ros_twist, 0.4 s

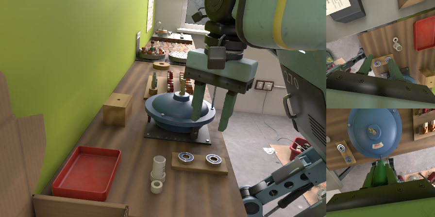R 342 -34 209, -1 0 -100, -2 -100 0, 27. L 400 268 183, 1 0 -100, 87 -50 2, 45. Base. Camera 484 689 387, 1 -91 -42, -99 -5 9

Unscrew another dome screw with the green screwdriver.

right_twist: {linear: {x: -0.002, y: 0.000, z: -0.006}, angular: {x: 0.02, y: -0.02, z: 1.15}}
right_gripper: {position: 0.000}
left_twist: {linear: {x: 0.000, y: 0.000, z: 0.000}, angular: {x: 0.00, y: 0.00, z: 0.00}}
left_gripper: {position: 0.045}
cmd_vel: {linear: {x: 0.000, y: 0.000}, angular: {z: 0.000}}
